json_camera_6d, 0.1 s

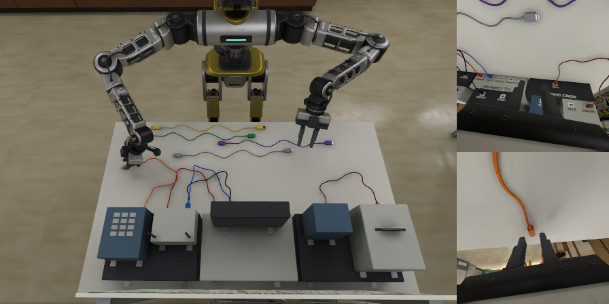R -425 48 1124, -54 51 67, 28 86 -43, 28. L 286 -34 998, -12 87 47, 98 19 -11, 33. Base. Camera 1864, -1 -44 -90
{"right": {"position": [-0.425, 0.048, 1.124], "rotation": [0.794, 0.044, 0.606, 0.278, 0.861, -0.426], "gripper": 0.028}, "left": {"position": [0.286, -0.034, 0.998], "rotation": [0.184, -0.449, 0.874, 0.976, 0.191, -0.107], "gripper": 0.033}, "base": [0.000, 0.000, 0.000]}

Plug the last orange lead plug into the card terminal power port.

{"right": {"position": [-0.429, 0.057, 1.139], "rotation": [0.788, 0.025, 0.615, 0.307, 0.851, -0.427], "gripper": 0.028}, "left": {"position": [0.286, -0.034, 0.998], "rotation": [0.184, -0.449, 0.874, 0.976, 0.191, -0.107], "gripper": 0.033}, "base": [0.000, 0.000, 0.000]}
